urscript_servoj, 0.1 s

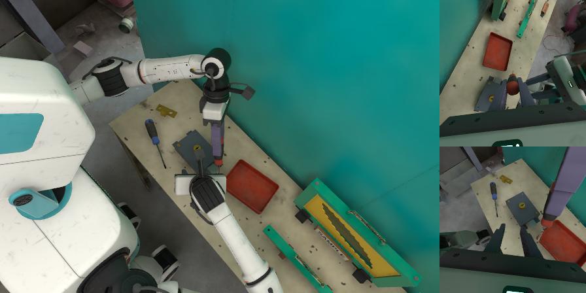R joints 58 54 -62 138 -110 73 32, 362 -75 139, 24 48 -85, 74 -65 -16, 42. L joints 78 0 -57 64 -90 103 5, 455 -89 208, -28 -35 -89, -79 -44 43, 28. Torso joints 340. Base. Camera 158 -332 1049, 33 26 -91, 69 -72 4
servoj([1.0158, 0.9338, -1.0844, 2.4096, -1.9161, 1.2797, 0.5646]) # right
rq_move(171) # right
servoj([1.3643, -0.0052, -1.0023, 1.1225, -1.5758, 1.7988, 0.0930]) # left
rq_move(200) # left
set_torso([0.340])
set_base([0.000, 0.000, 0.0000])

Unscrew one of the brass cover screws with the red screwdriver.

servoj([0.9554, 0.8173, -1.1890, 2.4005, -2.2448, 1.3112, 0.7366]) # right
servoj([1.4467, -0.0163, -1.0971, 1.0821, -1.5545, 1.7990, -0.0304]) # left
rq_move(255) # left
set_torso([0.341])
set_base([0.000, 0.000, -0.0002])
